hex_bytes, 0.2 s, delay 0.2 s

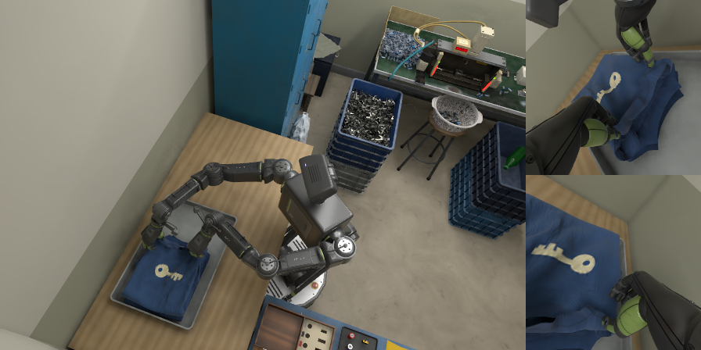R -337 1584 607, 10 99 11, -69 15 -71, 34, tips 15 22 124, 21 71 125, 4 71 125, -12 72 121, -28 74 110. L -155 1585 583, 4 100 3, 71 -5 70, 0, tips 14 -43 125, 22 -53 126, 2 -50 126, -13 -47 122, -27 -48 109. Base. Camera 2490, 8 84 53, 100 -9 0

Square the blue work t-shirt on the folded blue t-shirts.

82A7E180F8018007F29E78007D980080082680080082680080082680080082680080C8068167FC80D856FF0800800800800800800800800800800800800800800800800800800
